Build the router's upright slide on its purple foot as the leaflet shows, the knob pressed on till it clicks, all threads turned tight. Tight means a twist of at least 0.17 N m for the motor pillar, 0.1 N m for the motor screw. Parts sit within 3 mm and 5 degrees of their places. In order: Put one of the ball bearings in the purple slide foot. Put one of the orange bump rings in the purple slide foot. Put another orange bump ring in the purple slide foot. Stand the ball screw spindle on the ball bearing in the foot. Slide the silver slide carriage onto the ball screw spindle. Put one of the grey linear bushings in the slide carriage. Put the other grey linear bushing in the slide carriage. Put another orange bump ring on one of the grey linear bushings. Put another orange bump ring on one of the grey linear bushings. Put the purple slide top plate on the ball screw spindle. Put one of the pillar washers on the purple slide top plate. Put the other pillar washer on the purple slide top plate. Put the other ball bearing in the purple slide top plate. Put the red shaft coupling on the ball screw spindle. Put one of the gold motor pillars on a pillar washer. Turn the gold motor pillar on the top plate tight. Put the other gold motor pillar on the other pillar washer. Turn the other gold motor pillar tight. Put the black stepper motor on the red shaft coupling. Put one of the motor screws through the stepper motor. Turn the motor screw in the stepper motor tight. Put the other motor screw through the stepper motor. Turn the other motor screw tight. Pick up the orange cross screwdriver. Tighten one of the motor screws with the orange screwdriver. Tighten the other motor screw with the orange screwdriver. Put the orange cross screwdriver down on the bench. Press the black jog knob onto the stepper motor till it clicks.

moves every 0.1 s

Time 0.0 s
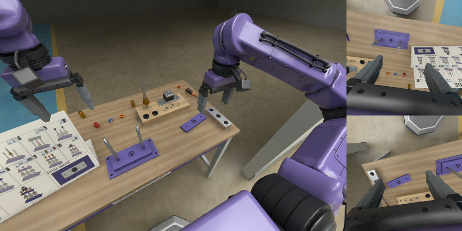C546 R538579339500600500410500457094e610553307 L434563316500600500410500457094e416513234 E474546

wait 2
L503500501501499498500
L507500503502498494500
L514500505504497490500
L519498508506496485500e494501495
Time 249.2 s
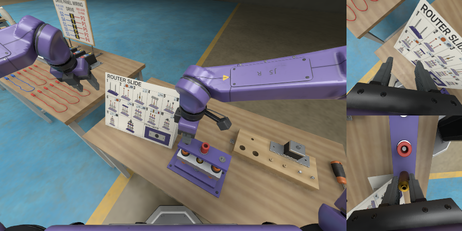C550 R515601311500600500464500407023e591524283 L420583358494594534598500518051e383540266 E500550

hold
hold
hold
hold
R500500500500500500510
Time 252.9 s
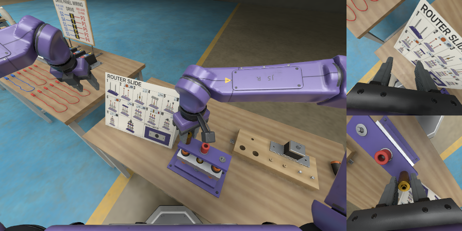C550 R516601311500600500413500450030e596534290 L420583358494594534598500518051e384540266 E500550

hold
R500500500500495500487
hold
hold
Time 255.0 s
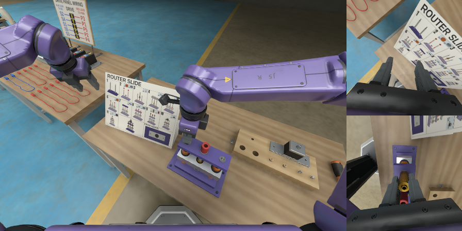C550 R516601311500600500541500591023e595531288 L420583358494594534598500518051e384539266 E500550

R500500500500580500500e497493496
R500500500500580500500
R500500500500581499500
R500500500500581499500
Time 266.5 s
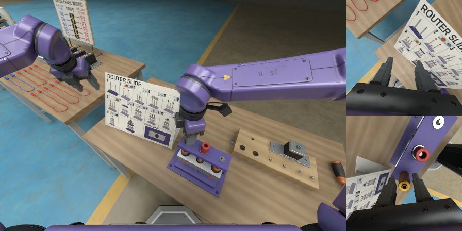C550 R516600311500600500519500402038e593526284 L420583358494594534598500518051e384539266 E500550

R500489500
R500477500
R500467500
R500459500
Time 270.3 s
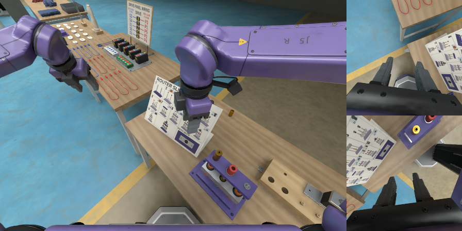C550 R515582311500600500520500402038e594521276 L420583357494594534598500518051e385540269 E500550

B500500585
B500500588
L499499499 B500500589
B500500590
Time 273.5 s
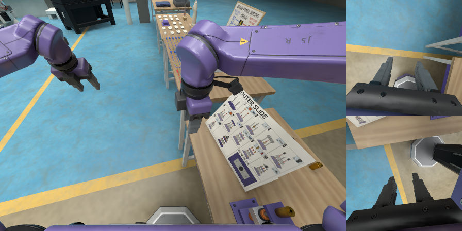C550 R516582311500600500519500402038e591520280 L420583358494594534598500518051e383539262 E500550

B513499421
B514499417
L501500501 B514499415
R501500500 B514499411
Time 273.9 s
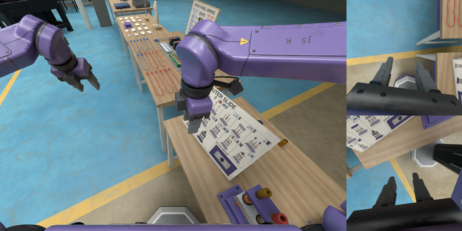C550 R516582311500600500519500402038e591520280 L420583358494594534598500518051e383539262 E500550

B515499409
B515499407
B516499406
B515499405
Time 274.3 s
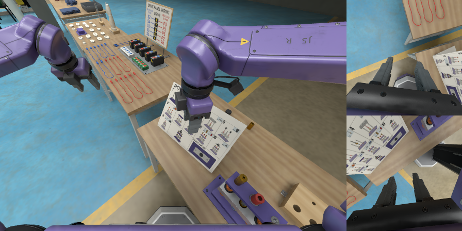C550 R516582311500600500519500402038e591521280 L421583358494594534598500518051e383539262 E500550

B516499405
L501499499 B515499406
B516499407
B515499408
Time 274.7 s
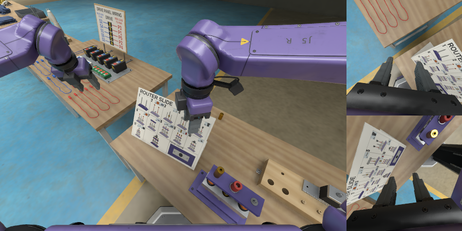C550 R516582311500600500519500402038e591521280 L421583358494594534598500518051e383539262 E500550

B515499409
B514499412
B514499415
B513499419
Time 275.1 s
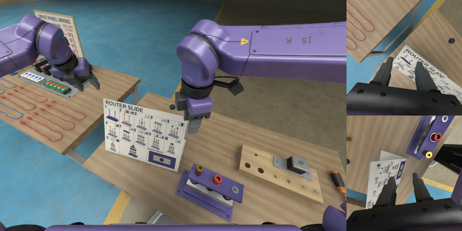C550 R516582311500600500519500402038e591521280 L421583358494594534598500518051e383539262 E500550

B513499422
B512499427
B511499432
L499500499 B510499437
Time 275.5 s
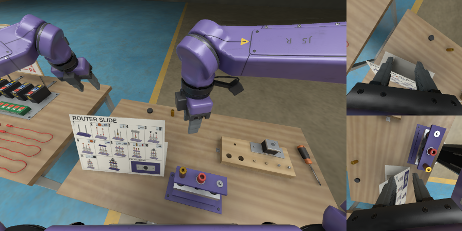C550 R516582311500600500519500402038e591521279 L421583358494594534598500518051e383539263 E500550

B510499443
B509499449
B508499455
R499500500 B506499461
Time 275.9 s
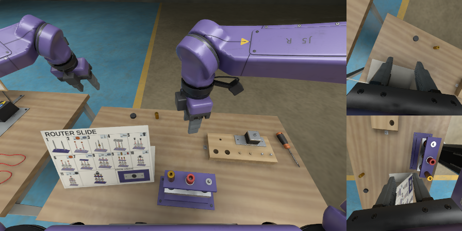C550 R516582311500600500519500402038e592521279 L420583358494594534598500518051e383539264 E500550

B505500468
B504500475
B504500481
L499500499 B502500487
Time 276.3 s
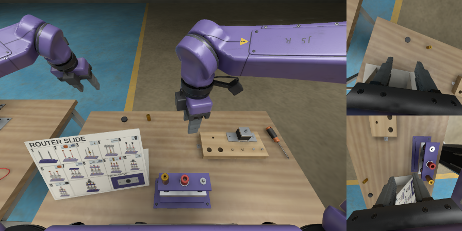C550 R516582311500600500519500402038e592521278 L420583358494594534598500518051e384539266 E500550

R499500500 L498500499 B501500493
B500500490
B500500475
L501500500 B500500456
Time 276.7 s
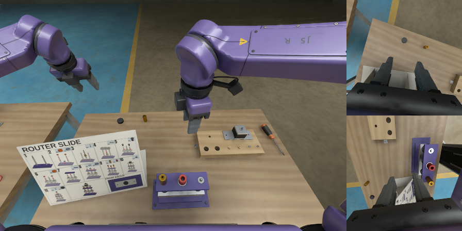C550 R516582311501600500519500402038e592521280 L420583358494594534598500518051e384539264 E500550

B500500441
R504501501 B500500434
L503500501 B500500436
B500500446
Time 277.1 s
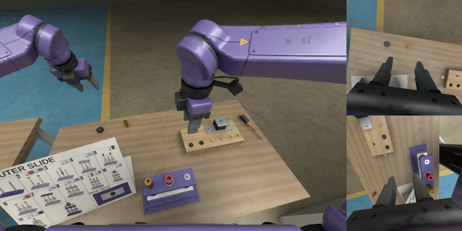C550 R516582311500600500519500402038e591521280 L420583358494594534598500518051e382539263 E500550

B500500463
R498499499 L498500499 B500500482
L497500499
R498499500
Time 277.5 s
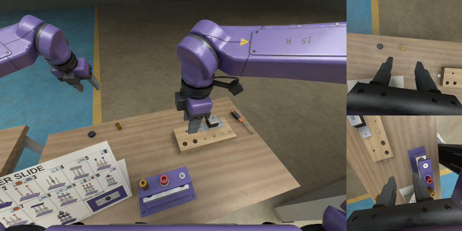C550 R516582311500600500519500402038e593521278 L420583358494594534598500518051e384539266 E500550

R498500500
hold
hold
hold
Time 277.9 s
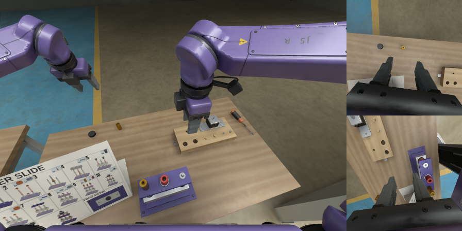C550 R515582311500600500519500402038e592520278 L420583358494594534598500518051e384539266 E500550

hold
hold
R507502504500497499500 L500507501499499500495
R516504510501493498500 L500515503498497499500
R529507518502486497500 L499530506496493499500
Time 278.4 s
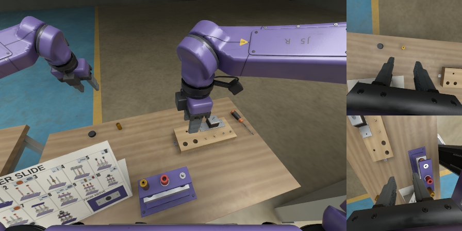C550 R517582312501600500521500402038e593521278 L420585358494594533598500518046e384540267 E500550

R540510526503481495500 L499543509494490498500
R549512531503477494500 L498556511493487498500
R553513534504475493500 L498563512492486497500
R554514535504474493500 L498568512492485497500
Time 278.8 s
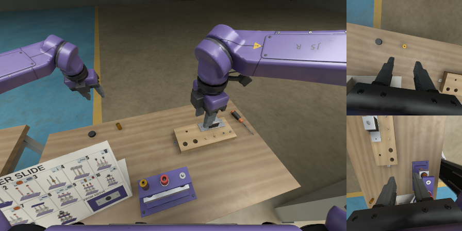C550 R529585320505600504541501409038e599523277 L420599361492596526596500530046e385542272 E500550

R555514535504473493500 L498570513491485496500
R555514535505473493500 L498570513491485496500
R555514536505473493500 L498571513491485496500
R555514536506474494500 L499570513492484495500
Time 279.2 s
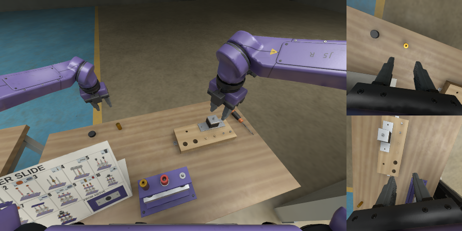C550 R546590330510599510564501424038e606527274 L419620365493599515590500544046e389548282 E500550

R554514536506474494500 L499570513493484495500
R554513536506474495500 L499570513493484495500
R554513537507473495500 L499569513493485495500
R554513537507473495500 L499564512494487495500
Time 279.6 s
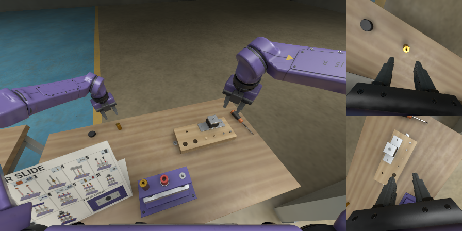C550 R562594341511598519583502444038e614532271 L418641369496600506581500558046e394558291 E500550

R554514537508473495500 L500556510495489496500
R552514536508474496500 L500544507496492497500
R550513534507475496500 L500532505498495498500
R542511528506479497500 L500519503499497499500
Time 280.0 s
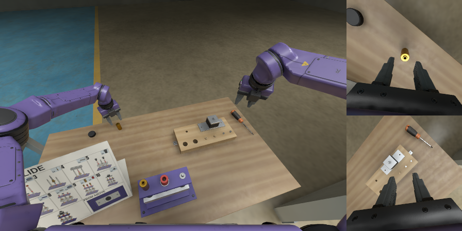C550 R577598352508596528595501468038e620539267 L418656371500600500575500566046e399567297 E500550

R533508522505484497500
R521505513
R511502507502495499500 L499501500
hold
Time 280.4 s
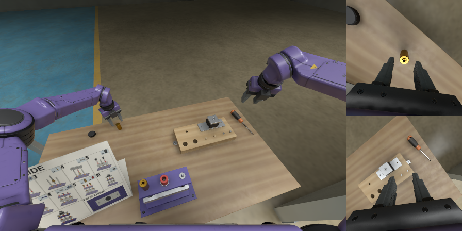C550 R585600358506594533598500482038e623542266 L418658372500600500574500567046e400568298 E500550

hold
hold
hold
L500505501
L499510501
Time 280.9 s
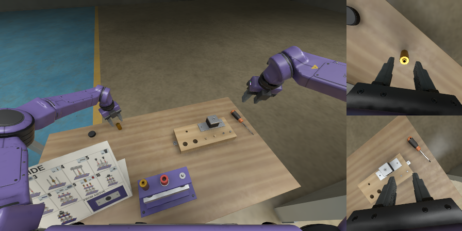C550 R586600358506594534598500483038e623542266 L418659372500600500574500567046e400569298 E500550

L499515501
L499518501
L500519500
L500520500
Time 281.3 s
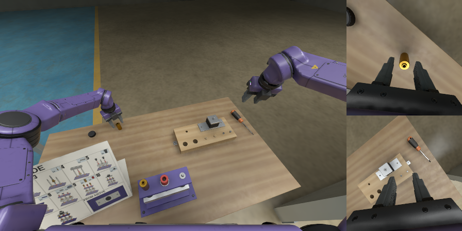C550 R586600358506594534598500483038e623542266 L418664372500600500574500567046e401572299 E500550

L500519500
L500517500
hold
hold
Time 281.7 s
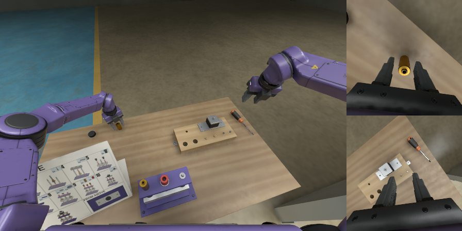C550 R586600358506594534598500483038e623542266 L418669372500600500574500567046e403575300 E500550

L500502500
L500501500501500500460
L500500500501500500460
L500500500500500500463
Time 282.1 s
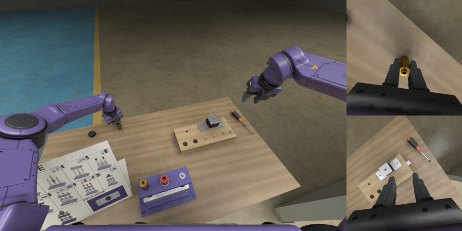C550 R586600358506594534598500483038e623542266 L418669372500600500574500567023e402575300 E500550

hold
hold
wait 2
L501494499
L505488496500499500500
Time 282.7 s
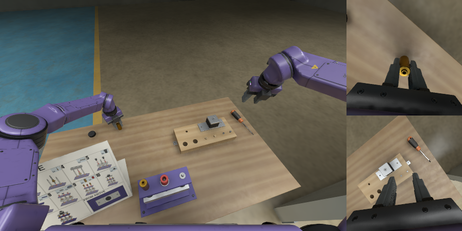C550 R586600358506594534598500483038e623542266 L418669372500600500574500567023e403575300 E500550

L514481487500498500500
L525476477500496500500
L536471466500494500500
L544468459500493500500
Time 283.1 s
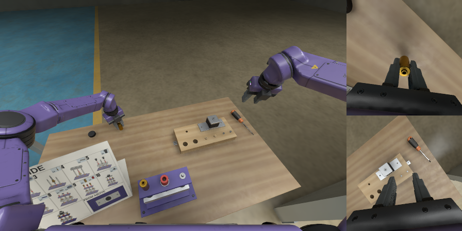C550 R586600358506594534598500483038e623542266 L424663367500600500572500570023e399569297 E500550

L549465454500492499500
L551464452499492499500
L552464451499492499500
L552464451499492500500
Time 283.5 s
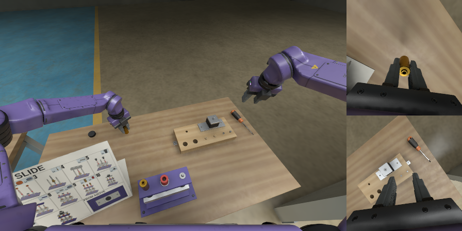C550 R586600358506594533598500483038e623542266 L438653354500600501566499575023e395560292 E500550

L552464451499491500500
L552464451499491500500
L552464451499491500500
L552464451499492500500
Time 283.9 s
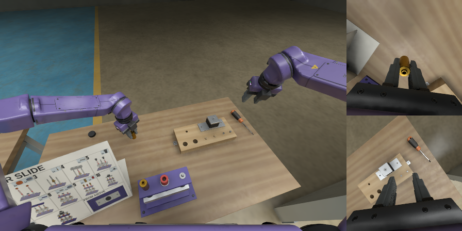C550 R586600358506594534598500483038e623542266 L454642339500600501559499581023e395553290 E500550

L552464451500492500500
L552464451500492500500
L553464451500491500500
L553464451499491500500
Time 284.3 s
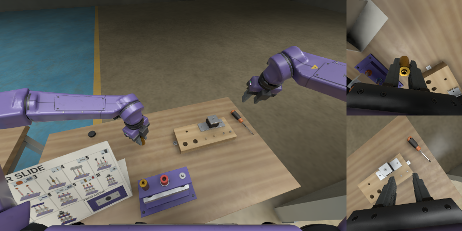C550 R586600358506594534598500483038e623542266 L469632325500600501552499585023e399547290 E500550

L553465451499491500500
L552465451499492500500
L552465451499492500500
L552464451499492499500
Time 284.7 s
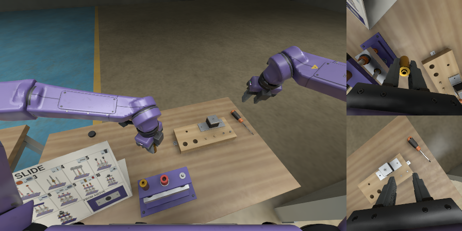C550 R586600358506594534598500483038e623542266 L485621311499600501544500590023e407541293 E500550

L553464451499492499500
L552465451499491499500
L551467453499492500500
L547471456499492500500
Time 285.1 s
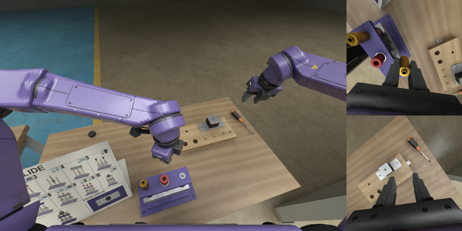C550 R586600358506594534598500483038e623542266 L498612298500600501537499593023e419535295 E500550

L539479464500494500500
L529489473500495499500
L517495483
hold
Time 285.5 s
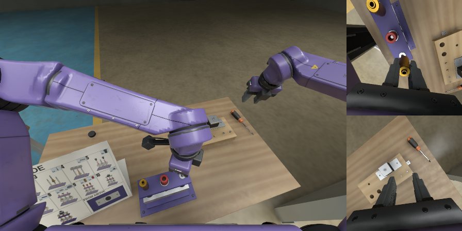C550 R586600358506594534598500483038e623542266 L510606288500600501531499595023e429532296 E500550

hold
L501499499499500500500
hold
hold
